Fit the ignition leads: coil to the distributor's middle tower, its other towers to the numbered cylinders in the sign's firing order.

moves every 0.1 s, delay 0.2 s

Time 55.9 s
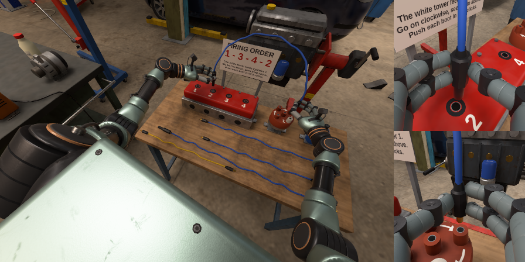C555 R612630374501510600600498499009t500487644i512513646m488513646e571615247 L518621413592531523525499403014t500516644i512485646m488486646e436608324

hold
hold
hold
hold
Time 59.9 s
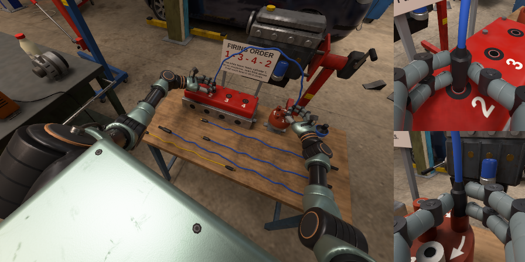C555 R613639377501505600600496499009t500487644i512513646m488513646e576610254 L520636415592532524524502403013t500516644i512485646m488486646e443610326

hold
R500518500
R500512500 L501509500
R500505499 L501503500
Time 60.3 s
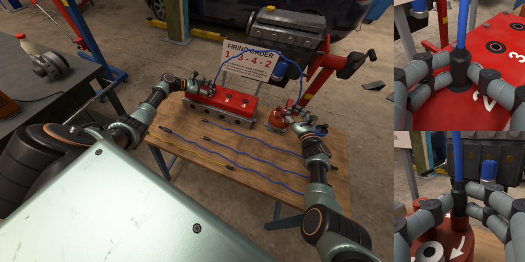C555 R613639378501504600600496500009t500487644i512514646m488513646e577609256 L520639416592531524525503403013t500516644i512485646m488486646e445610327

R500500499 L500499500
R500497499 L500496499
R500496498 L500495499
R500497498 L500497499
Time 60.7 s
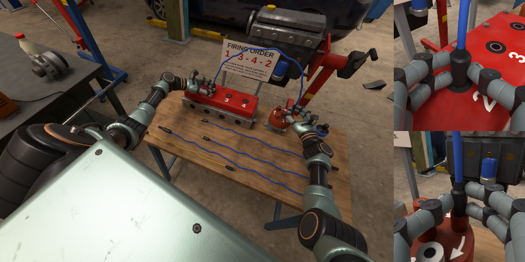C555 R613639376501506600600496500009t500487644i512513646m488513646e575611252 L519638414591533524524501403013t500516644i512485646m488486646e443610325

R500502499 L500501499
R500506499 L500505498
R500504499 L500504498
R500502499 L500502499
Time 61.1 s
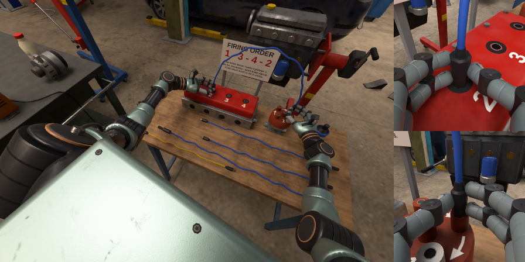C555 R612639376501507600600497500009t500487644i512513646m488513646e574612251 L519638413591533523524501403013t500516644i512485646m488486646e442610324

L501501499
hold
hold
R500501499t500527484i500477489m500478489 L500501499t500473485i500523489m500522489
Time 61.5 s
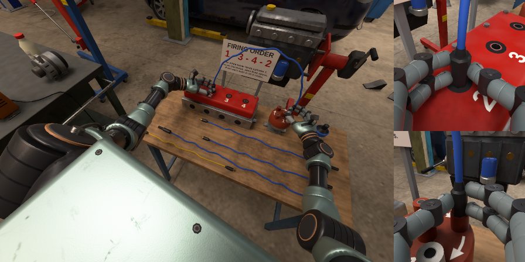C555 R612639376501507600600496500009t500487644i512513646m488513646e574612252 L519639414591533524524501403013t500516644i512485646m488486646e443610324

Rt500510496i500492497m500492497 L500500499t500490496i500508497m500508497
R500500499t500499500i500501500m500501500 L500499499t500501500i500499500m500499500
R500499499t500498500i500502500m500502500 L501498499t500502500i500498500m500498500
R500498499t500497500i500503500m500503500 L501498499t500503500i500497500m500497500
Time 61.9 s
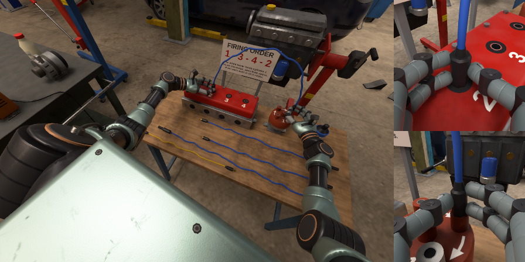C555 R612639376501507600600497499011t500486645i512514647m488513646e574612251 L519638414591533524524501403014t500517644i512484647m488486646e442610324

R500497498t500497500i500504500m500504500 L500497499t500503500i500496500m500496500
R500496489t500491500i500509500m500509500 L494494497t500507500i500493500m500491500
R499494478t500491500i500507500 L486490494t500508501m500493500
R499491463498499495500t500494501 L478485488502501502500t500504501i500496500
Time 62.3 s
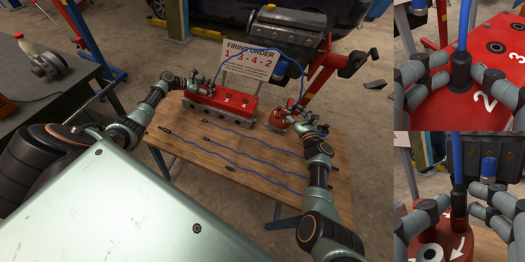C555 R612638375501507600600497499018t500482645i512518647m488517646e573612250 L519638413591533523524501403022t500520645i512481647m488482646e442610324

R499488455496497489500 L475482482504503504500
R499492450491496480500 L483486471509507509500t500499500
R500499452486494473500 L495493461513511515500
R502507458483494471500 L505502457515513518500
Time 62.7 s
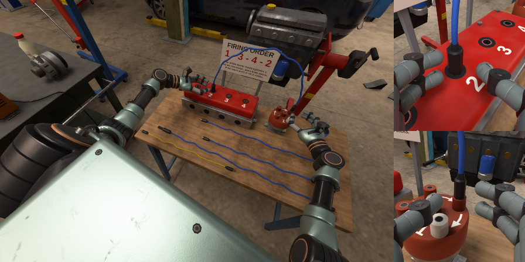C555 R612636361499512599599486502032t500475646i512524647m488524646e569621238 L510633408590536522522506403033t500526645i512476647m488476646e432610321

R504513463482495471500 L508510459515512519500
R504517464481495472500 L509516460515511519500
R505518465480495474500 L508519461516510518500
R506519464479496475500 L507521461517509519500
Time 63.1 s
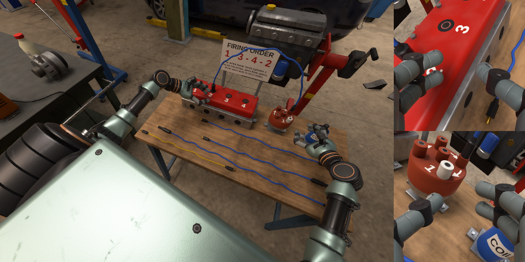C555 R612640344502536593585451517032t500475646i512524647m488524646e567627225 L511635392582554518501529404032t500525645i512476647m488476646e423612315

R508519462478497476500 L505523462516507519500
R509519460477497478500 L503523462516505519500
R509518458477498479500 L500523462516503519500
R509515457477498481500 L497520462515500518500
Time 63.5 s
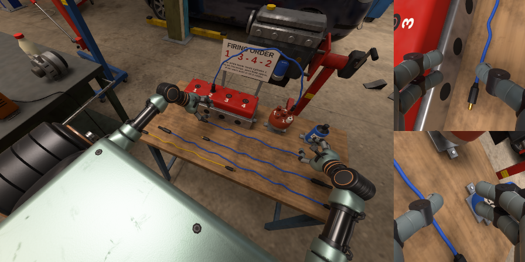C555 R615648329514560579563433540032t500475646i512524647m488524646e565629218 L514645377568570523480548415032t500525645i512476647m488476646e424619304

R508513455476499482500 L493519461513498518500
R508510456477500484500 L490516463510495517500
R506508461479501487500 L488513467507493515500
R505507468482501490500 L489511473504493512500
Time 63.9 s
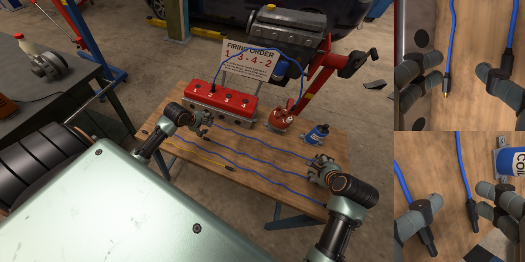C555 R619655311530577557544436563032t500475646i512524647m488524646e560630214 L511653362549578538467557425032t500525645i512476647m488476646e432628284

R504507476486501493500 L491510480502495509500
R503507486491500496500 L495509489501497506500
R502506493496500498500 L499507495
R501504498 L500504498
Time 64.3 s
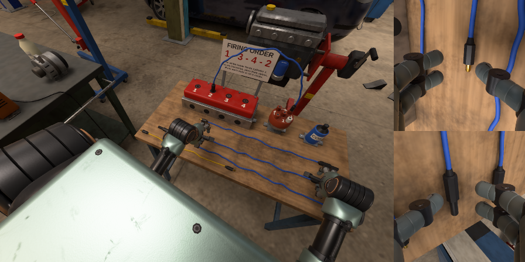C555 R622659298541583538537447576032t500475646i512524647m488524646e555631213 L507658352534582546464556426032t500525645i512476647m488476646e443631263

hold
hold
hold
hold
hold
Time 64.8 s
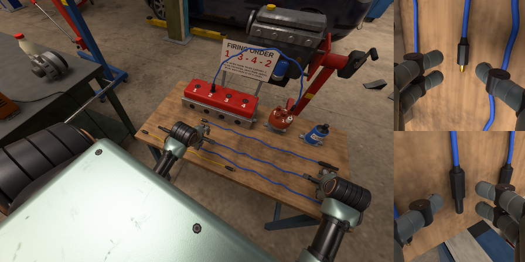C555 R622660297542583536537448577032t500475646i512524647m488524646e555631212 L507660351532583546464556425032t500525645i512476647m488476646e446630260

L500500500
L499500501
R499499500 L499499500
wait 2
R502501501496500500500t500501500i500499500 L501501501497499503500t500496500i500504500m500504500
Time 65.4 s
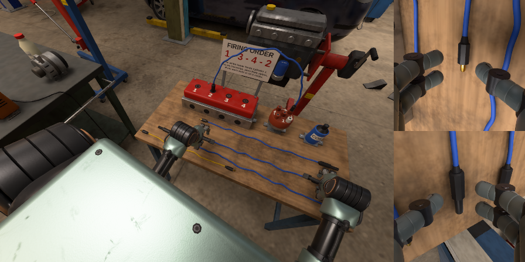C555 R622660298542583536537448577032t500475646i512524647m488524646e555631212 L507660352532583546464556425032t500525645i512476647m488476646e445630260

R503502503492501501500t500507498i500495499m500496499 L502502502494499505500t500496499i500504499m500503499
R505504506487501503500t500502500i500498500m500498500 L505502505491498508500t500484494i500513496m500513496
R506505507484501504500t500508498i500494499m500494499 L505503506488498511500t500496499i500503499m500503499
R507505507483501504500t500498501i500501501m500500501 L506503506487498512500t500486495i500512497m500511497
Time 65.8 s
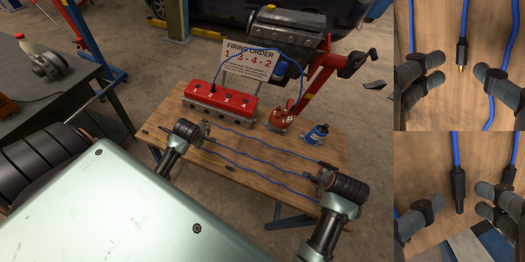C555 R623661299541586530538454580027t500478645i512522646m488523646e555630216 L508661352528586542462550422026t500522645i512479646m488479646e448631263

R507506506483501504500i500501500 L505504505487499512500t500507503i500496502m500496502
R506507506483501504500t500496501 L505504505487498512500m500496502
R506508506484501504500m500501500 L505504505487498512500t500509504
R504510504489501502500 L505506506487498512500i500496501
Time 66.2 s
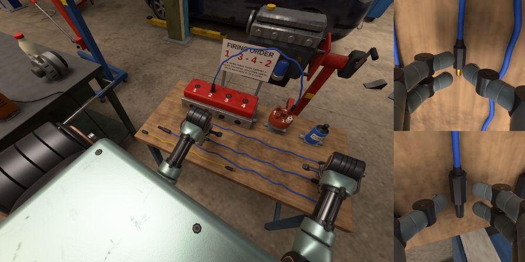C555 R625664300536593511541474588025t500479645i512521647m488521646e561627229 L509663354514595528458531415008t500512642i512487644m488486644e460631273

R502511501 L505507506487498511500
R499511499 L503509503491499508500
R499507499 L501510500
R499504498 L500511498499500501500
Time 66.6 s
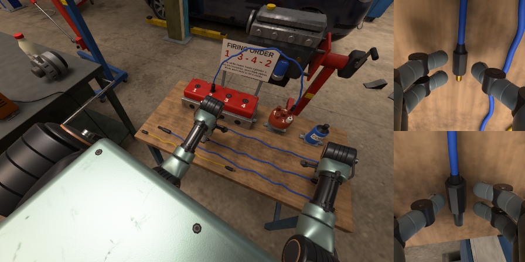C555 R627669302533594495542490590028t500477646i512522646m488522647e565622238 L511666356495600508457506410023t500521646i512480646m488481646e470628286

L500508499
L500505500
hold
Rt500498501
